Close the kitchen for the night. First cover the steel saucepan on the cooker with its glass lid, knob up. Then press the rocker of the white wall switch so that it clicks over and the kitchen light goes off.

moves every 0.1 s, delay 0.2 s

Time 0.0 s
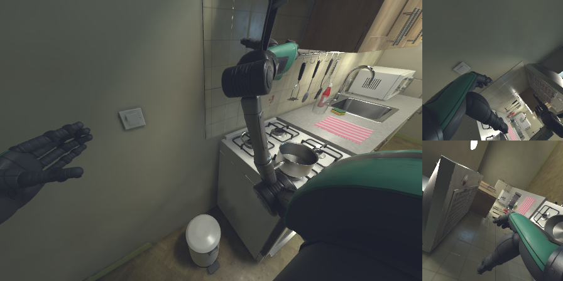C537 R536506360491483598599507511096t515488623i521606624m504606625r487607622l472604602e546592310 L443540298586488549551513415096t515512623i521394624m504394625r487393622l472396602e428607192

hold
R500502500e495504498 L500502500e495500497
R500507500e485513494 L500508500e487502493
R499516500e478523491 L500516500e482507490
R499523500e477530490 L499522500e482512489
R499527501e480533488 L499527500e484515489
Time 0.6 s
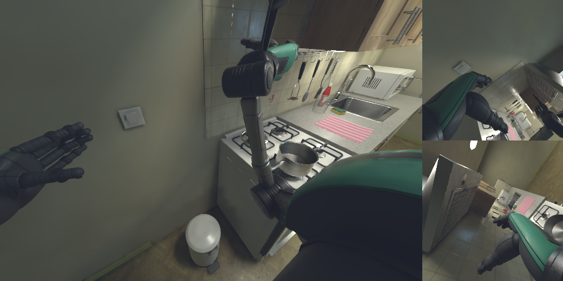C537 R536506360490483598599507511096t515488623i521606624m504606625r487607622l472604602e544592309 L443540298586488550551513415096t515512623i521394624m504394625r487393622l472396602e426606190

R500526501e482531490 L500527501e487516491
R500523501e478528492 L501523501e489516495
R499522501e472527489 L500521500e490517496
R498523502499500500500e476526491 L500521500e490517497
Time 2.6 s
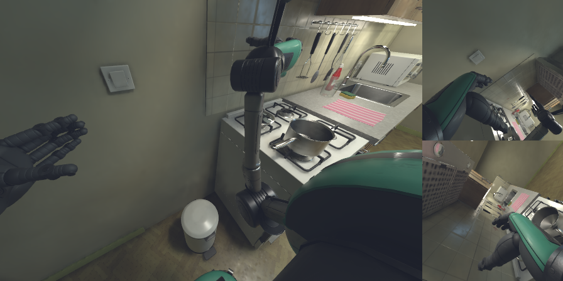C540 R540511364488493599599501512088t515495624i521597626m504599625r488599622l472599605e536597299 L445540294586488550551511415096t515512623i521394624m504394625r487393622l472396602e414595177

R521530538485495490500t500501500i500499500m500499500r500499500l500496502
R522531539484494490500t500506500i500498500m500498500r500498500l500498501
R523531539484494490500t501519499i500490500m500493500
R524531539484494490500t500500499i500499500m500497500
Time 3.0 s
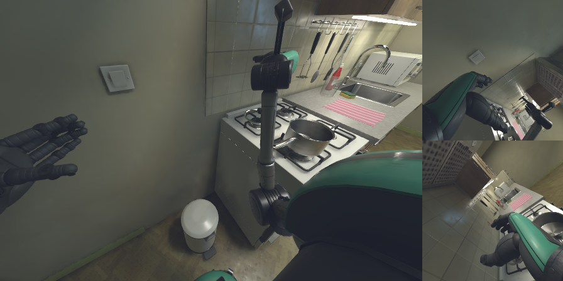C540 R548523379481514597598492520073t515504625i521591626m504593625r488592622l472592608e545598299 L445540294586488550551511415096t515512623i521394624m504394625r487393622l472396602e414595177

R523531539484494490500t500494500e510494507
R522530539484494490500e493493509
R521530540484494490500m500501500e480490512
R521530541485494489500e476487516
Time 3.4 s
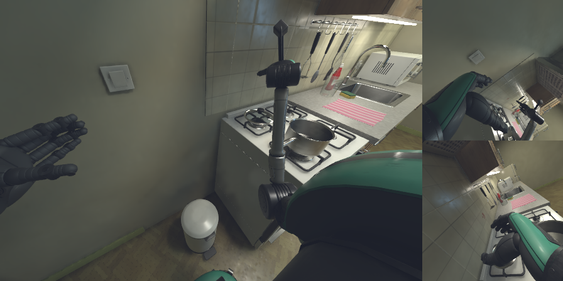C540 R557536395476539589594484531067t515507625i521589626m504589625r488590622l472592608e551596301 L445540294586488550551511415096t515512623i521394624m504394625r487393622l472396602e413595177

R521531542485494489500e477483519
R520532542484494489500e479479521
R519531541484495489500e482474522
R517533540485495489500e487472522
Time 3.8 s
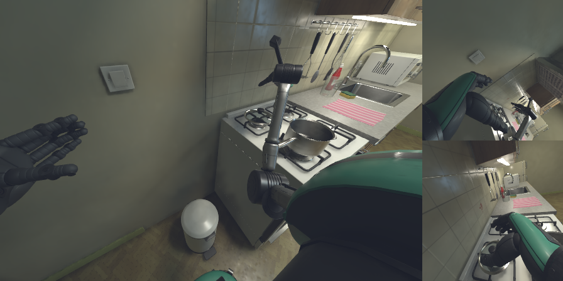C540 R567549411476560576588480543070t515505625i521589626m504589625r488590622l472592608e544591307 L445540294586488550551511415096t515512623i521394624m504394625r487393622l472396602e414595177

R516534540485494490500e494471522
R515536539485494490500e503471521
R513538537485494489500e513473519
R509538530486495490500
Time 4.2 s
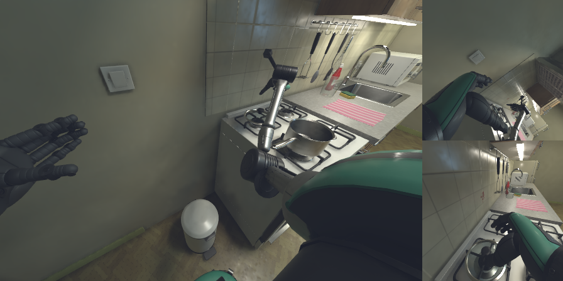C540 R574564427480578559581479555070t515505625i521589626m504589625r488590622l472592608e539580317 L445540294586488550551511415096t515512623i521394624m504394625r487393622l472396602e414595177

R505536523488496491500
R501530514493497494500
R498523508497499497500
R498514503
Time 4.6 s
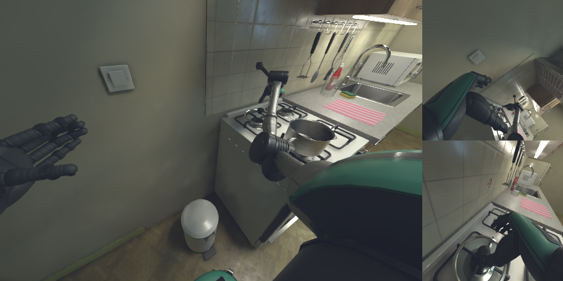C540 R578580437487590542574481564070t515505625i521589626m504589625r488590622l472592608e545570323 L445540294586488550551511415096t515512623i521394624m504394625r487393622l472396602e414595177

hold
hold
hold
R498510497t500503500i500497500m500495500r500495500l500495501
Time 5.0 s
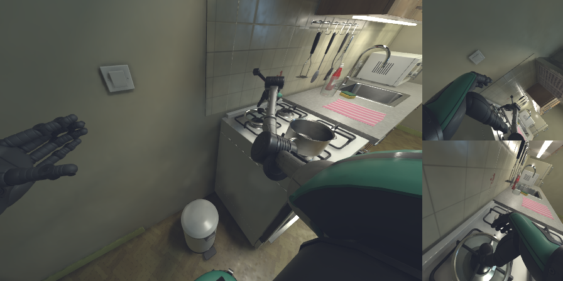C540 R578584439488591541574480565070t515505625i521589626m504589625r488590622l472592608e546570323 L445540294586488550551511415096t515512623i521394624m504394625r487393622l472396602e414595177

R497521494500499499500
R496527495t500504500m500495500r500495500l500495500
R498524499t500503500i500497500m500495500r500495500l500495500
R498519501t500503500m500495500r500495500l500495500
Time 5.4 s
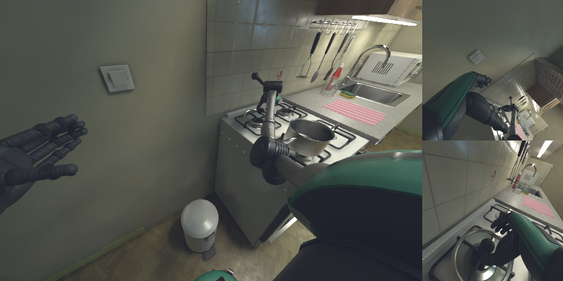C540 R577590437489591540573480565064t515507625i521587626m504585625r488585622l473587609e545573322 L445540294586488550551511415096t515512623i521394624m504394625r487393622l472396602e414595177

R499513502t500503500i500497500m500495500r500495500l500495500
R499507501t500504500i500497500m500495500r500495500l500495500
Ri500496500m500495500r500495500l500495500
R500500500t500504500m500495500r500495500l500495500
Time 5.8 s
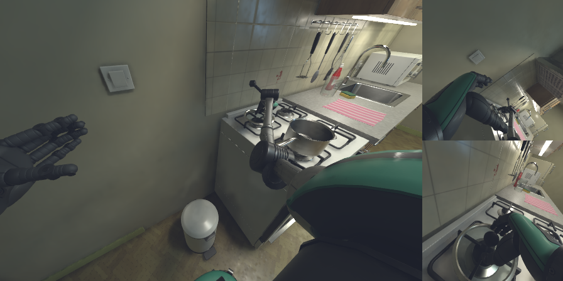C540 R577597438489591541573480565056t515510625i521584626m504579625r488579622l473580609e546576320 L445540294586488550551511415096t515512623i521394624m504394625r487393622l472396602e414595177

Rt500504500i500496500m500495500r500495500l500495500
Rt500504500i500495500m500498500r500495500l500495500
Rt500505500i500494500m500501500r500495500l500495500
Rt500505500i500494500m500501500r500495500l500495500
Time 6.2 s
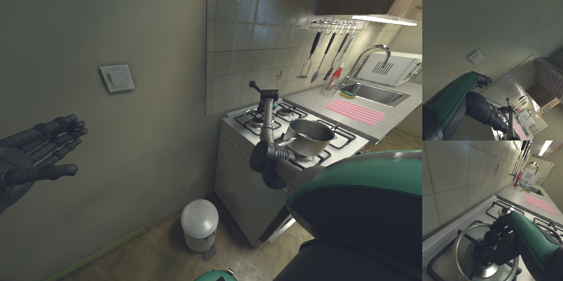C540 R577597438489591541573480565047t515515625i521579626m504574626r488573622l473574609e546576320 L445540294586488550551511415096t515512623i521394624m504394625r487393622l472396602e414595177

Rt500505500i500493500r500495500l500495500
Rt500505500i500499500r500495500l500495500
Rt499506500r500495500l500495500
Rt499506499r500495500l500495500
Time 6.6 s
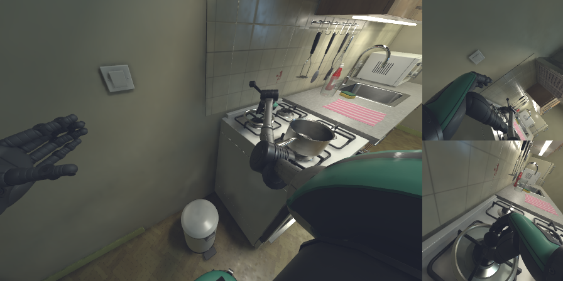C540 R577597438489591541573480565039t516520625i521573626m504575626r488567622l472568609e546576320 L445540294586488550551511415096t515512623i521394624m504394625r487393622l472396602e414595177

Rt499506499r500495500l500495500
Rt500501499i500497499r500497500l500497500
Rt501516496i500488497m500495498r500506500l500507500
Rt503531489i499480495m500491497
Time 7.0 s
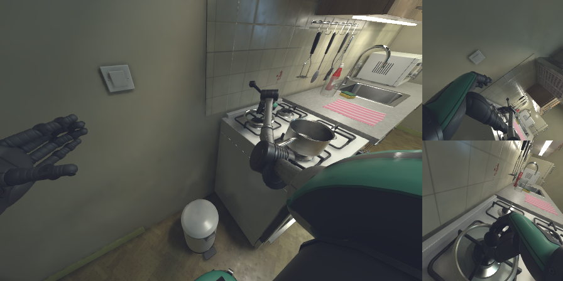C540 R577597438489591541573480565035t515525624i521575626m504575626r488561622l472561609e546576320 L445540294586488550551511415096t515512623i521394624m504394625r487393622l472396602e414595177

Rt505542481i499474492m500488496
Rt505540482
Rt504532487i499477494m501491498
Rt503526491i499480495m501492498
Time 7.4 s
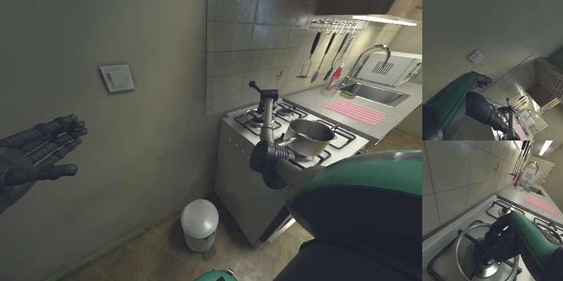C540 R577597438489591540573480565030t515529623i521574625m504573625r488567622l472569609e546575320 L445540294586488550551511415096t515512623i521394624m504394625r487393622l472396602e414595177

hold
Ri500479495
hold
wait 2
R500498500
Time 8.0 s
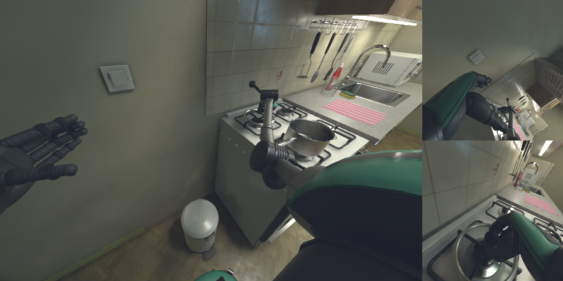C540 R577597438489591541573480565030t515529624i522574626m504573625r488567622l472569609e546576320 L445540294586488550551511415096t515512623i521394624m504394625r487393622l472396602e414595177

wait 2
R502489496
R504478493
R506466489500503500500t504528489i498479494m500491497
R508459485500507500500
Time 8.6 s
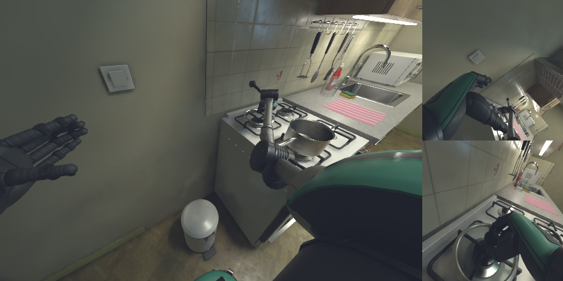C540 R577596437489591540573480565030t515528624i522574626m504573625r488567622l472569609e546576320 L445540294586488550551511415096t515512623i521394624m504394625r487393622l472396602e414595177

R513455478500512500500t505532487i499476493m500490497
R517455471500515500500t505536484i499474492m501489497
R522461464500517500500t505538483i499473492m501488497
R525469458500518500500
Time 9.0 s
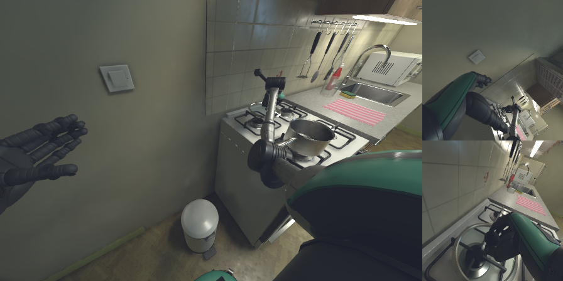C540 R580582431492591541579480558030t515529624i521574626m504573625r488567622l472569609e544575320 L445540294586488550551511415096t515512623i521394624m504394625r487393622l472396602e414595177

R528479454499518500500t505537483
R530487452499518500500
R531495451499518500500
R531500450499518500500
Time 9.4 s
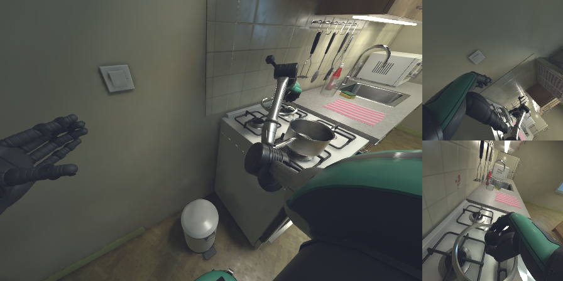C540 R590569415503591542590480538030t516529624i521574626m504573625r488567622l472569609e542577319 L445540294586488550551511415096t515512623i521394624m504394625r487393622l472396602e414595177

R531502451499517500500
R530502453499517500500
R526502459499515500500
R521501465499512500500
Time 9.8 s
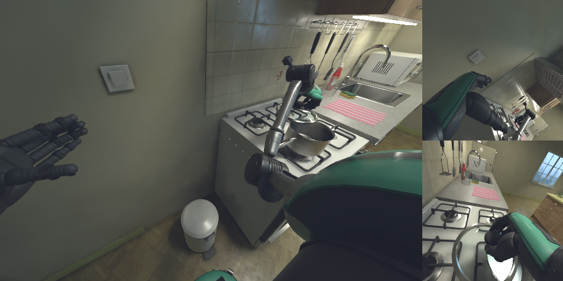C540 R603568395512591540597480515030t516529624i521574626m504573625r488567622l472569609e542584314 L445540294586488550551511415096t515512623i521394624m504394625r487393622l472396602e414595177

R516501473500508499500
R512500481500505499500
R507500490
hold
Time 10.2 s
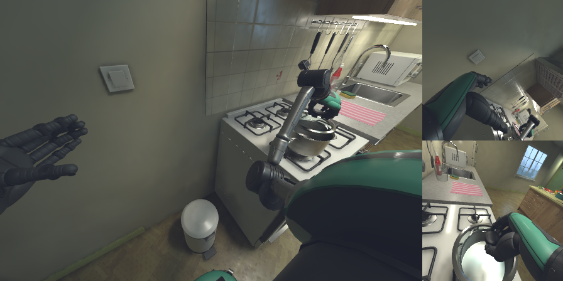C540 R612569381519591538598480498030t516529624i521574626m504573625r488567622l472569609e543588311 L445540294586488550551511415096t515512623i521394624m504394625r487393622l472396602e414595177

hold
hold
R497503500499500500500
R495508501
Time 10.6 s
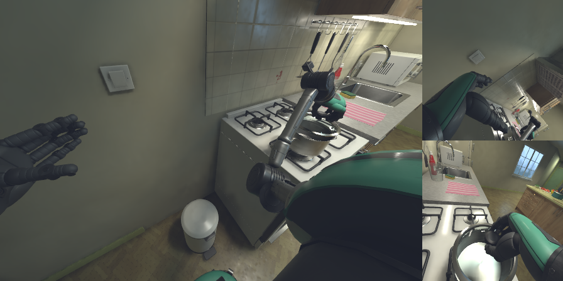C540 R614569379520591537598480496030t516529624i521574626m504573625r488567622l472569609e544589310 L445540294586488550551511415096t515512623i521394624m504394625r487393622l472396602e414595177

R495511501499500500500
R497510500499500500500
R499508499
R500505500
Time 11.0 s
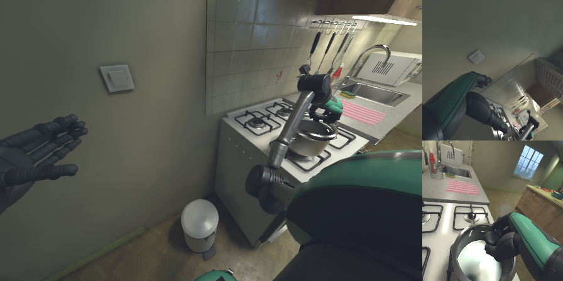C540 R613572379520591536598480496030t516529624i521574626m504573625r488567622l472569609e543590309 L445540294586488550551511415096t515512623i521394624m504394625r487393622l472396602e414595177

R500502500t504536483m501487495
hold
hold
hold
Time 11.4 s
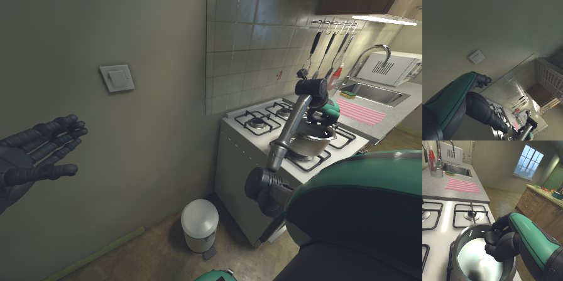C540 R613575379520591535598480497030t516529624i521574626m504573625r488567622l472569609e542591307 L445540294586488550551511415096t515512623i521394624m504394625r487393622l472396602e414595177

R500499499
R500500499
R500502499
R500503499
R499503499
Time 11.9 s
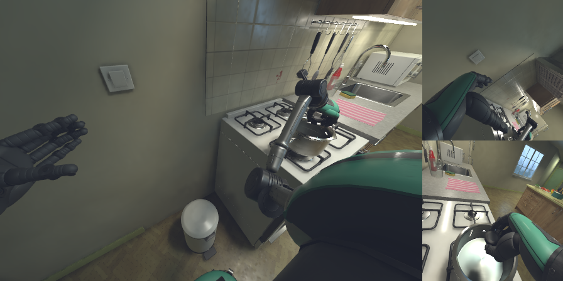C540 R613575379520591536598480497030t516529624i521574626m504573625r488567622l472569609e542591307 L445540294586488550551511415096t515512623i521394624m504394625r487393622l472396602e414595177

R500499500
Rt503535484i500472491
hold
hold
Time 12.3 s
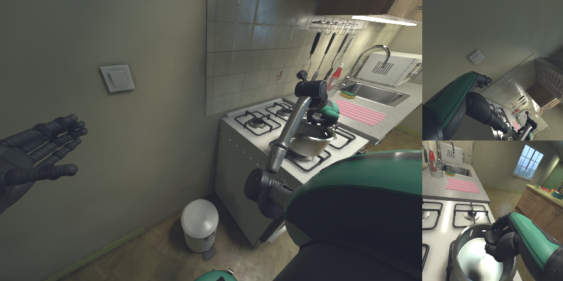C540 R613576379520591536598480497029t516530623i521575626m504573625r488567622l472569609e542591307 L445540294586488550551511415096t515512623i521394624m504394625r487393622l472396602e414595177

hold
hold
Rt502527489i498479494m500490497
R499498500t501510497i499493499m500497499
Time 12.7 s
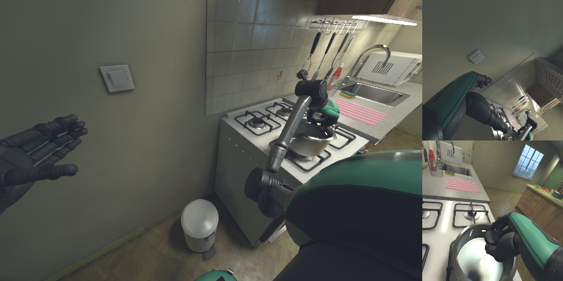C540 R613576379520591536598480497029t516529623i523574626m504573625r488567622l472569609e542591307 L445540294586488550551511415096t515512623i521394624m504394625r487393622l472396602e414595177

Rt500499500i500501500m500501500
R500497500i501501500m500501500r500502500l500502500
R500497499t501499500i501502500m500502500r500503500l500503500
R500495499t501499500i500502500m500502500r500504500l500504500
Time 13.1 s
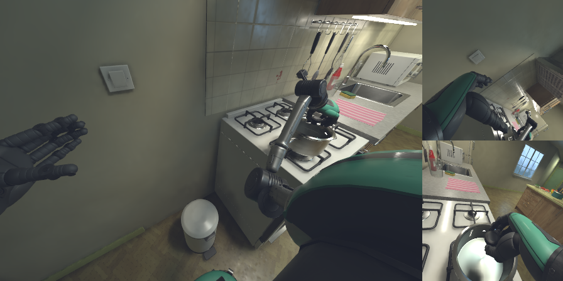C540 R613575379520591535598480497033t515527624i522576626m504575625r488567622l472569609e542591307 L445540294586488550551511415096t515512623i521394624m504394625r487393622l472396602e414595177

R499490499t501494500i500505500m500506500r500507500l500507500
R500483500t500484500i499509500m500512500r500513500l500512500
R502476500t500481500i499510500m500513500r500513500l500514500
R504471499t500488500i499506499m500507500r500510500
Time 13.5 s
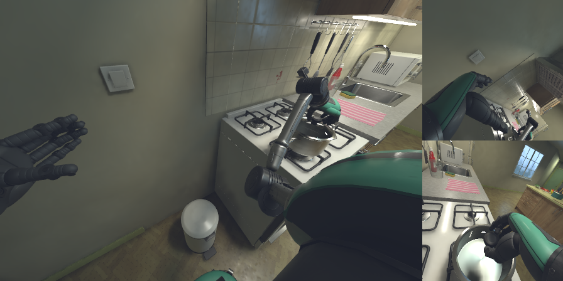C540 R612572379520591536598480497042t516522624i523580626m504579625r488574622l472576609e543590308 L445540294586488550551511415096t515512623i521394624m504394625r487393622l472396602e414595177

R510465498t500496500i499500499m500501500
R514461496i499498500m500497500
R518462495m500497500
R518467495
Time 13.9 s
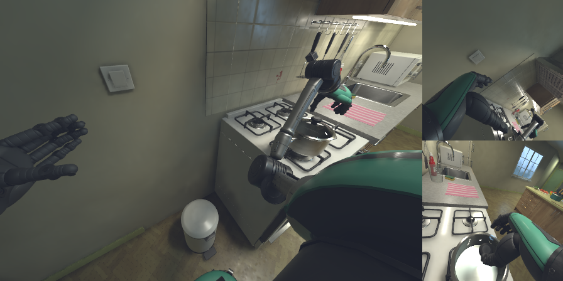C540 R615560378520591536598480496065t515508624i521586625m504588625r488586622l472588609e545584314 L445540294586488550551511415096t515512623i521394624m504394625r487393622l472396602e414595177

R516474496
R512480498m500499500
R507488499
hold
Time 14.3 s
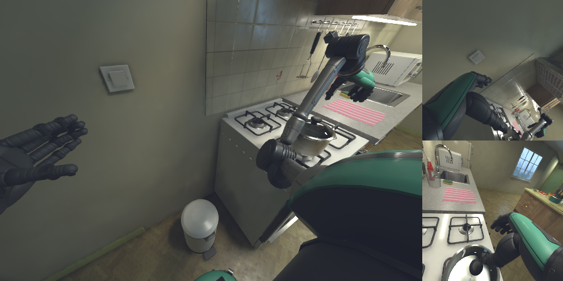C540 R622548377520591535598480497063t515508624i521585626m504586625r488586622l472588609e550575320 L445540294586488550551511415096t515512623i521394624m504394625r487393622l472396602e414595177

hold
hold
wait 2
Lt517491502i501493497m500497500
Lt548461497i502480490m500484497r499493498l499498499
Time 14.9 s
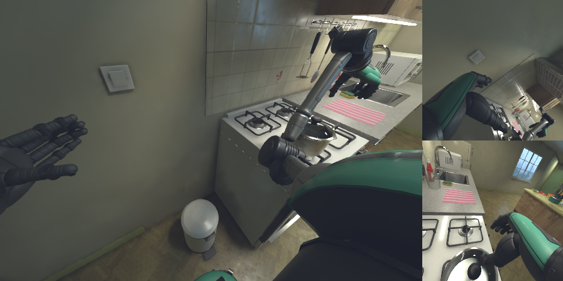C540 R623546376520591535598480497062t515508624i521585626m504585625r488586622l472588609e552573321 L445540294586488550551511415096t515512623i521394624m504394625r487393622l472396602e414595177

Lt559431479i504471482m500471491r498479491l496494496
Lt537412459i505469476m500463482r497474486l492488490
Lt498421455m500471481r496473481l491486488
Lt481451470i502491490m501485488l492487487
